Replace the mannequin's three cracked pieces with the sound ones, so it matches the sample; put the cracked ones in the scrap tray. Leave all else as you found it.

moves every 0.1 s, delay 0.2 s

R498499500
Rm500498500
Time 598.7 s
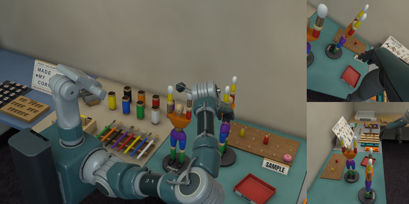C534 R552698509500600500562499579096t515488623i521606624m504606625r487607622l472604602e528672410

Ri498500500m500481499r500489501l500498501
Ri496500500m500456485r500458494l502476507
Ri495500500m502446462r502437467l506446496
Rm502461457r503451448l507440468
Ri498500500m502484471l505464455
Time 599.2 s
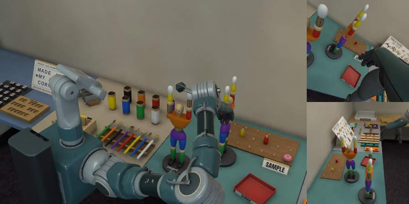C534 R552698509500600500562500579091t515488623i519605624m504582622r487588622l472596606e528672410

Rl501490466
Rm500499494l500501485
Ri500499500m500500495r500501495
R496494501t500506501i500494501l500501497
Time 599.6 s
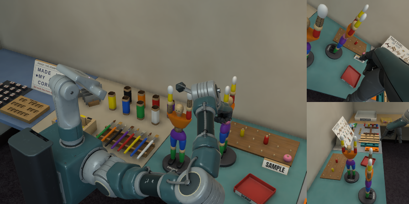C534 R552698509500600500562500579072t515488623i515605624m506544579r490539571l479538566e528672410

R492484502500501500500t500511501i500489501
R486469503500502500500t500512501i500486501
R481456504500504500500t500513500i500486500
R477448505500505499500t500511500i500494500
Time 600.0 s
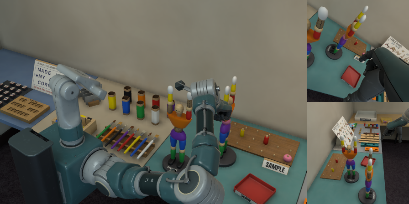C534 R551697509500600500562500579066t515492624i515601625m506544574r490540567l478539560e527670411

R476446506500505499500t500506500i500496500
R479453505500504500500t500504500i500495500
R484465504t500510500i500487500m500500498r500500498l501500498
R491480502t500503500i500497500m501500500r500500499l501500500
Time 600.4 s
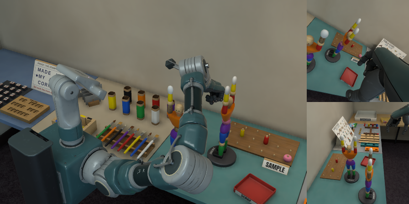C534 R544679511501600501566499575043t515507624i515586625m506544574r490540566l478539560e518656415

R496491501t500498500i500504500m500500501r500500501
Rm500500501r500500501l500500501
hold
hold
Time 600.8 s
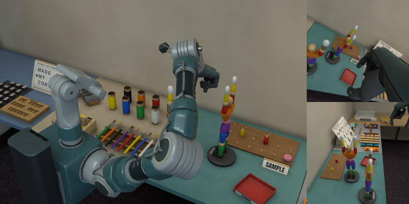C534 R538666512500600500568499573033t515513624i515579625m507544574r490540565l479539559e514650418

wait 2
R497499499
hold
R497499500
hold
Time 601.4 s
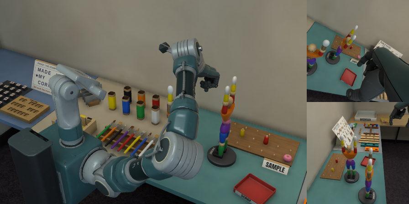C534 R538666512500600500568500573040t515509624i515584625m506544574r490540566l479539559e514650418

hold
B500500501
B499497506
B498492515
R499500499 B497486526
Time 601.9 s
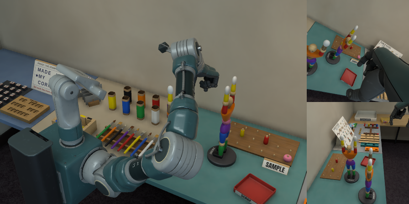C534 R538666513500600500568499573040t515509624i515584625m506544574r490540566l479539559e514650418

B495480536
B494475545
B493470554
B493466562
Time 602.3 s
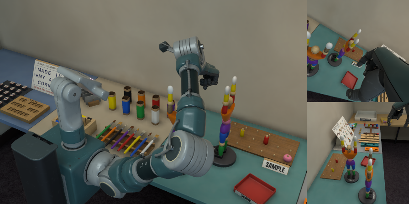C534 R538666516500600500562500579040t515509624i515584625m506544574r490540566l479539559e520650420

B493462569
B492459574
B492457579
B491455583
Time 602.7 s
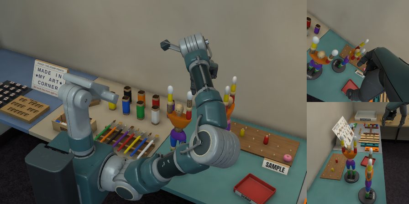C534 R538666525500600501547499588040t515509624i515584625m506544574r490540566l479539559e537650426

B492454585
B491453585
B492454585
B491455583
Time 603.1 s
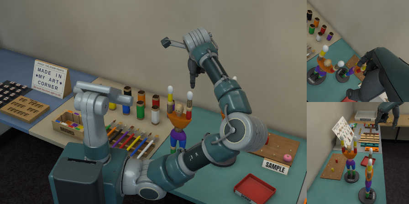C534 R536666536500600501525499597040t515509624i515584625m506544574r490540566l479539559e558650440

B492457580
B492459575
B493462570
B493465563
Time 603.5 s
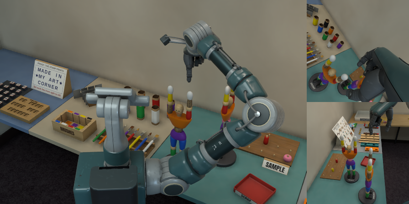C534 R531666546500600501501499600040t515509624i515584625m506544574r490540566l479539559e575650458

B493470556
B494475547
B495480538
B496485528
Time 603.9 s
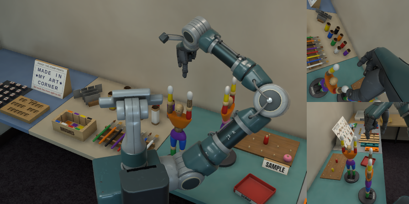C534 R526666553500600500484500599040t515509624i515584625m506544574r490540566l479539559e585650475

B498490518
hold
hold
hold
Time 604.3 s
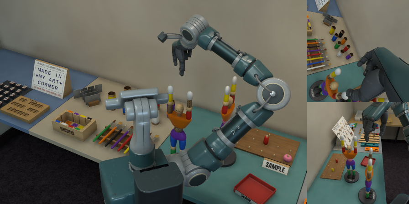C534 R523666556500600500477500597040t515509624i515584625m506544574r490540566l479539559e588650483

hold
hold
hold
hold
